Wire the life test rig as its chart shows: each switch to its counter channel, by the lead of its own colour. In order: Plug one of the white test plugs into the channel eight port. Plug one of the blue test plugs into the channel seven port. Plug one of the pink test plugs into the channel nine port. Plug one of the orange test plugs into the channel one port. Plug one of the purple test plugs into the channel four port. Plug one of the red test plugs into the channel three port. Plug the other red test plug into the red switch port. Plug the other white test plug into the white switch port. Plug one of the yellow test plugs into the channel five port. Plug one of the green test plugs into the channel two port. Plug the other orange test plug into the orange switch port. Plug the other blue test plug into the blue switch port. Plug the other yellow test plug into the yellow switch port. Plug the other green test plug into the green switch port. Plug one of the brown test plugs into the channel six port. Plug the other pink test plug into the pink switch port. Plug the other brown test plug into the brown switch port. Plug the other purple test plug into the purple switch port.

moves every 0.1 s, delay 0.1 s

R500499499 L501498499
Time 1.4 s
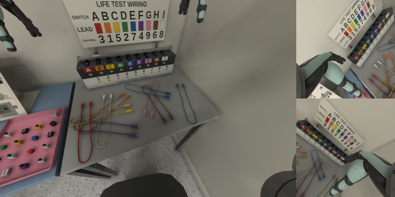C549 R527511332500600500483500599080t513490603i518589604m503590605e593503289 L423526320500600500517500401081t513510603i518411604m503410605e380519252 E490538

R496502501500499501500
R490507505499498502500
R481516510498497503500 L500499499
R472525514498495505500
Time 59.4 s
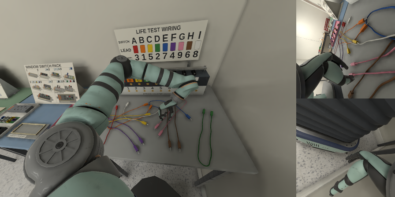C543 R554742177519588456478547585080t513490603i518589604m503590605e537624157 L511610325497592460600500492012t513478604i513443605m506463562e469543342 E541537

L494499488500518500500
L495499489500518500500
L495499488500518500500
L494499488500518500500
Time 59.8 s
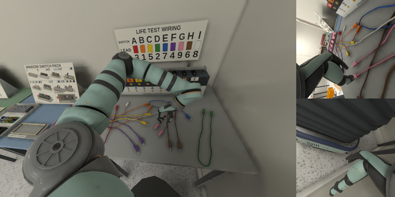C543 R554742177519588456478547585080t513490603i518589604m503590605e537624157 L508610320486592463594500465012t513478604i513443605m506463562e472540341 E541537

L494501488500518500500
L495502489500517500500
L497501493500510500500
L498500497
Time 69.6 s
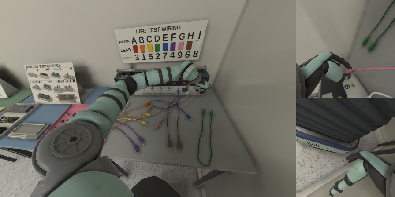C543 R554741177518588456478547585080t513490603i518589604m503590605e537624157 L568603365510591540403500523000t509468603i522454605m506462553e469564341 E541537

L506521511500490500500t509485494i495517491
L503516510500494500500
L501511508t511485494
Lt511486495i500515494
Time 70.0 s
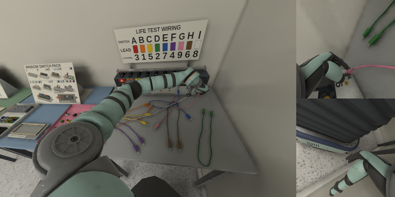C543 R554741177518588456478547585080t513490603i518589604m503590605e537624157 L570612370505591541400501510000t510470604i516452605m506462553e474569339 E541537

L499500500501500500500t507490497i500508497
Lt501492498i499506498
Li499507497
hold
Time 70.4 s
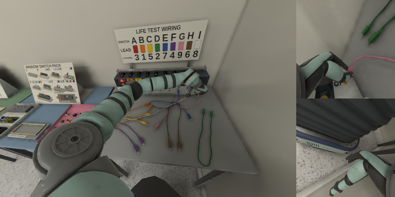C543 R554741177519588456478547585080t513490603i518589604m503590605e537624157 L570613371505591542400500510002t517471604i513452605m506462553e475570339 E541537

L500499500
L500500501
L500500501
hold
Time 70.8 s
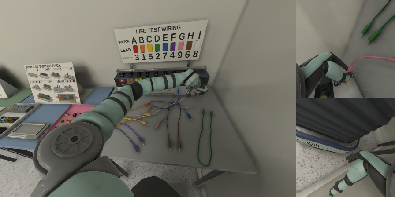C543 R554741177518588456478547585080t513490603i518589604m503590605e537624157 L570613371505591542400500510002t516472605i513452605m506462553e475570339 E541537

Lt499492497i501507498
hold
hold
hold
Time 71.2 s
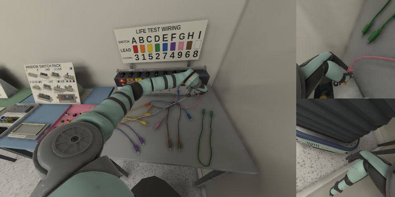C543 R554741177518588456478547585080t513490603i518589604m503590605e537624157 L570613371505591542400500510002t515471604i513451605m506462553e475570339 E541537

hold
hold
hold
L499498502500504500500
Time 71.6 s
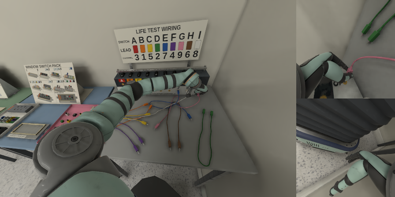C543 R554741177518588456478547585080t513490603i518589604m503590605e537624157 L570613371505591542400500510002t514471604i513451605m506462553e475570339 E541537

L498498504501509500500
L498498504501508500500
L498498503500505500500
L499498503500503500500
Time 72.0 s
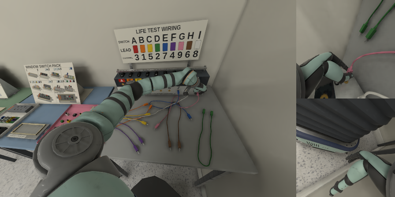C543 R554741177519588456478547585080t513490603i518589604m503590605e537624157 L570613373509590542402500520002t514471604i513451605m506462553e475570339 E541537

L500498503t499493498i501509497
L500498503
L500499502
hold
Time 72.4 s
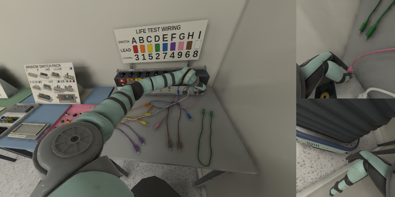C543 R554741177518588456478547585080t513490603i518589604m503590605e537624157 L570613375509590542402500522002t514471604i513451605m506462553e476570339 E541537

L499498501t500490497i502510497
Lt499488496i502512496
Lt499487496i502514495
Lt500482493i503519492
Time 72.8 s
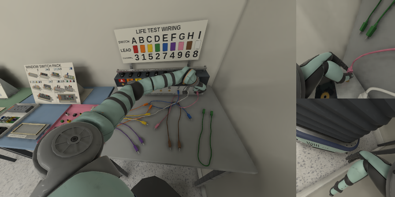C543 R554741177518588456478547585080t513490603i518589604m503590605e537624157 L570613375509590542402500522002t514471604i513452605m506462553e476570339 E541537

L498499501501499500500t502471485i506529483m500500501
L498499502502499500500t504464478i508535476
L498500504502499500500
L498500507i508535475
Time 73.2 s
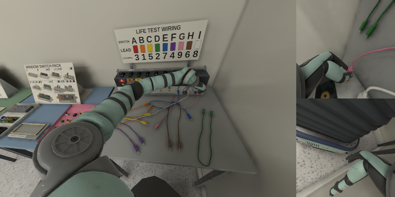C543 R554741177518588456478547585080t513490603i518589604m503590605e537624157 L570613375509590543402500521000t514470604i514452605m506462553e476570339 E541537

L498500510m500500499
L498499511
L497500512
L497501513
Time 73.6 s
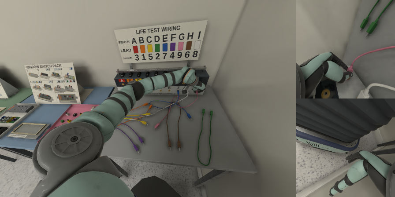C543 R554742178518588456478547585080t513490603i518589604m503590605e537624158 L570613378509590543402500521000t515469603i514452605m506462553e477570339 E541537

L497501511
L497500509
L498500505
L499499503
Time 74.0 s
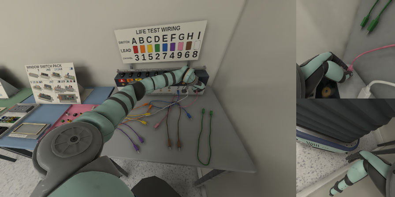C543 R554742178518588456478547585080t513490603i518589604m503590605e537624158 L570613380509590543402500521000t516468603i514451605m506462553e478570339 E541537

L500499503
L499499503
hold
hold
L498499501
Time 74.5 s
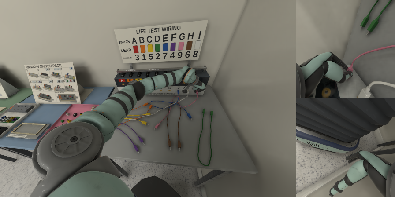C543 R554742177518588456478547585080t513490603i518589604m503590605e537624157 L571613379509590543402500521000t516468603i514451605m506462553e478569339 E541537

L498498498500500500500
hold
L499498499t502473487i506529484
Lt501490496i502511496
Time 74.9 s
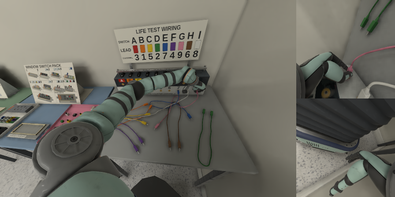C543 R554741177518588456478547585080t513490603i518589604m503590605e537624157 L570613378509590543402500521000t515468603i513451605m506462553e477569338 E541537

Lt500501500i500499500
Li500499500
Lt500501500i500499500
Lt501502500i500499500
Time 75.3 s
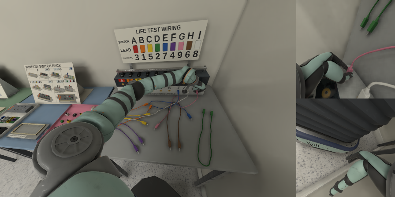C543 R554741177519588456478547585080t513490603i518589604m503590605e537624157 L570613378509590543402500521003t515471604i513449606m506462553e477569338 E541537

Lt500505500i500495499m500500501
Lt499507500i500494499m500500502
Lt498505501i499496500m499501506
Lm499500505
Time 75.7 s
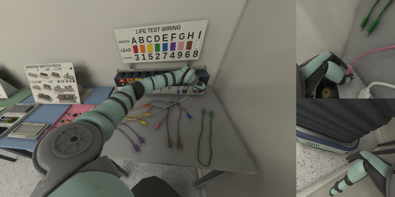C543 R554741177518588456478547585080t513490603i518589604m503590605e537624157 L570613378509590543402500521010t515476604i513444605m506462554e477569338 E541537

L499497498m499500505
L497489494500501500500t499500500m500500502
L492482490500502500500t499500500m500500502
L476485489499506500500m500500502
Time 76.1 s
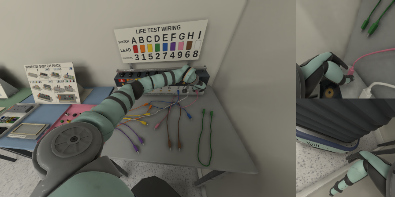C543 R554741177518588456478547585080t513490603i518589604m503590605e537624157 L570610376509590543402499522012t513478604i512443606m505463559e476569339 E541537

L460492490499512500500
L452496492499515500500m500500502
L450499494499515500500
L450500495498515501500
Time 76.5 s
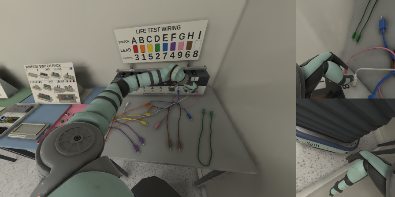C543 R554741177519588456478547585080t513490603i518589604m503590605e537624157 L553607372516590541408500538012t513478604i512443606m505463561e459567342 E541537

L450501495498516501500
L450501495499516501500
L450500495499516501500
L450500494498516501500
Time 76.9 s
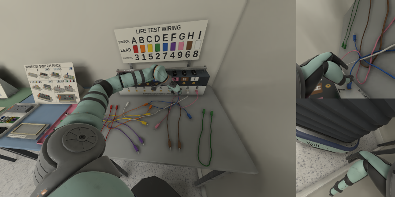C543 R554741177519588456478547585080t513490603i518589604m503590605e537624157 L532608370524590535419499558012t513478604i512443606m505463562e440566340 E541537

L450501495498515501500
L450501495499515501500
L450500495499516501500
L451500494498516501500
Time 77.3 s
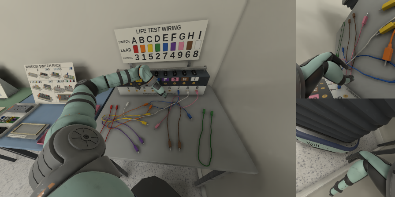C543 R554741177519588456478547585080t513490603i518589604m503590605e537624157 L510609368531591528434499575012t513478604i512443606m505463562e425562336 E541537

L451500495499516501500
L451501495499515501500
L453501495499515501500
L465505496499511501500
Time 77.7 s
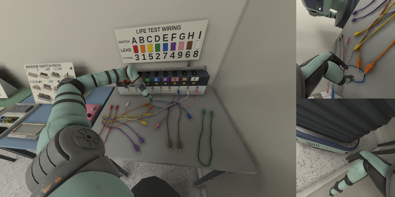C543 R554741177519588456478547585080t513490603i518589604m503590605e537624157 L489610366535592519453500588012t513478604i512443606m505463562e415556331 E541537

L480508497499506501500
L492507498500503501500
L498505499
hold
